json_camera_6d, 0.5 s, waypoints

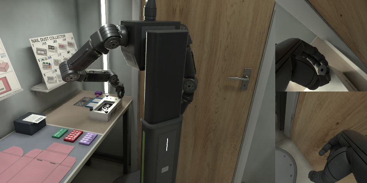R 198 361 1499, -15 98 14, -8 -15 99, 22, tips 12 15 104, 13 64 105, 5 37 62, -9 34 55, -18 33 49. L -123 37 1460, -3 93 36, -44 31 -84, 14, tips 12 -26 104, 20 -52 105, 5 -53 105, -8 -34 52, -17 -33 47. Base. Camera 1400, 2 -93 -36
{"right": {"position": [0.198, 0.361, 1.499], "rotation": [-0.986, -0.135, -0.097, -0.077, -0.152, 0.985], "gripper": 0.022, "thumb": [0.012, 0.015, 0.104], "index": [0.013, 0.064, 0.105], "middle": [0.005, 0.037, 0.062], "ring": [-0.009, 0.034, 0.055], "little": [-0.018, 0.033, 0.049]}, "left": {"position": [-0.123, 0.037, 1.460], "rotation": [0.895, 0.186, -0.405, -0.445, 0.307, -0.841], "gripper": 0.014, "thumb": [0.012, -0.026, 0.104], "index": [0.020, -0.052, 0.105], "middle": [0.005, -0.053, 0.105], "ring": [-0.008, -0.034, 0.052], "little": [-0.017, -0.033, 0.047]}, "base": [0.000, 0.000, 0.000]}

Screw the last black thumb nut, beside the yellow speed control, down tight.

{"right": {"position": [0.199, 0.361, 1.499], "rotation": [-0.986, -0.136, -0.097, -0.076, -0.151, 0.986], "gripper": 0.022, "thumb": [0.012, 0.015, 0.104], "index": [0.012, 0.064, 0.105], "middle": [0.005, 0.036, 0.062], "ring": [-0.009, 0.034, 0.055], "little": [-0.018, 0.034, 0.049]}, "left": {"position": [-0.126, 0.036, 1.461], "rotation": [0.084, 0.363, -0.928, -0.996, 0.004, -0.089], "gripper": 0.000, "thumb": [0.014, -0.038, 0.101], "index": [0.019, -0.046, 0.103], "middle": [0.005, -0.045, 0.102], "ring": [-0.008, -0.034, 0.049], "little": [-0.017, -0.033, 0.045]}, "base": [0.000, 0.000, 0.000]}
